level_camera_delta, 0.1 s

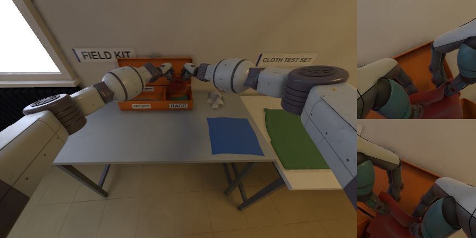R 38 448 863, -30 85 43, -18 -49 85, 1, tips 23 50 152, 30 71 154, 6 71 154. L -46 446 860, 29 85 43, -16 49 -86, 0, tips 22 -49 152, 29 -70 154, 5 -70 152. Base. Head 0 45. Camera 1446, 0 71 71, 100 0 0

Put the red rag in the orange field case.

R500505503501500500499t501517493i499486494m500493497 L500505503501500500499t502482493i500512496m500503499 B500500500
